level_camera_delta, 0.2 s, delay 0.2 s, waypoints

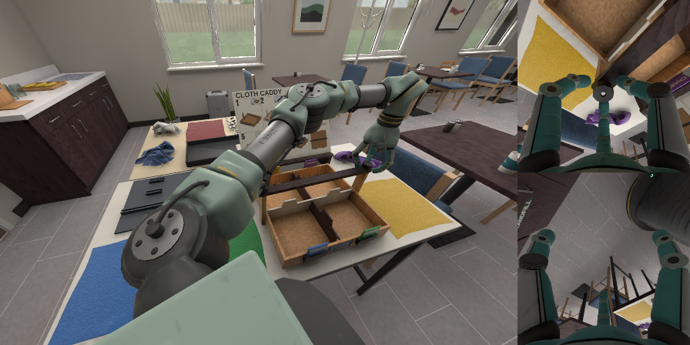R 477 307 -266, 0 100 0, -53 0 85, 142, tips 0 -82 147, 71 41 147, -71 41 147. L 374 370 480, 0 100 0, -100 0 2, 43, tips 0 30 146, 26 -15 146, -26 -14 147. Base. Head 58 40. Camera 548, 0 64 76, 100 0 0

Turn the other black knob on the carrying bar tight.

R500500500500500500500 L500500500500437500501t500500500i500500500m500500500 B500500500 E497500
